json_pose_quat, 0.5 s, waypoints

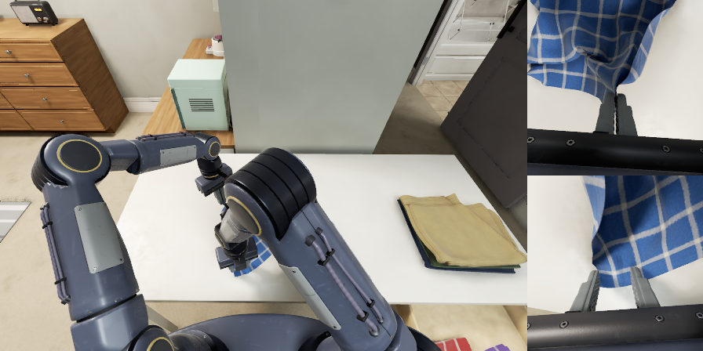R 337 76 825, 0 0 -100, 32 -95 0, 38. L 529 144 907, -11 -10 -99, -67 74 0, 2. Base. Head 0 49. Camera 52 2 1577, 66 0 -75, 0 -100 0
{"right": {"position": [0.337, 0.076, 0.825], "rotation": [0.001, 0.987, 0.163, 0.001], "gripper": 0.038}, "left": {"position": [0.529, 0.144, 0.907], "rotation": [0.070, 0.356, -0.931, 0.025], "gripper": 0.002}, "base": [0.000, 0.000, 0.000], "head": [0.001, 0.849]}

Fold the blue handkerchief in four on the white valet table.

{"right": {"position": [0.336, 0.074, 0.814], "rotation": [0.000, 0.986, 0.168, 0.004]}, "left": {"rotation": [0.067, 0.354, -0.933, 0.024], "gripper": 0.000}, "base": [0.000, 0.000, -0.001], "head": [-0.007, 0.849]}
